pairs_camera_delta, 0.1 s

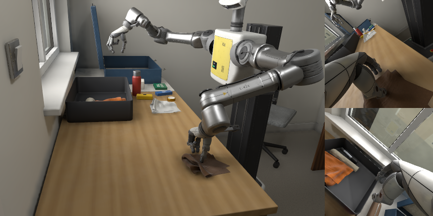R -270 -348 1603, -5 93 37, -94 8 -33, 39, tips 14 23 134, 26 78 135, 7 78 135, -11 43 71. L 142 179 1033, -7 91 40, 29 41 -87, 50, tips 13 -15 134, 25 -81 136, 7 -81 135, -11 -43 72. Base. Camera 551, 5 -93 -36

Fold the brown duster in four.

R: position x=+0 y=+0 z=+0 grip=+1 thumb thumb_x=+0 thumb_y=+0 thumb_z=+0 index index_x=+0 index_y=+0 index_z=+0 middle middle_x=+0 middle_y=+0 middle_z=+0 ring ring_x=+0 ring_y=+0 ring_z=-1 | L: position x=+1 y=+3 z=+0 rotation rx=+0.3 ry=+0.0 rz=+0.0 grip=+6 thumb thumb_x=+0 thumb_y=+3 thumb_z=+0 index index_x=+0 index_y=-2 index_z=+0 middle middle_x=+0 middle_y=-2 middle_z=+0 ring ring_x=+0 ring_y=+0 ring_z=-1
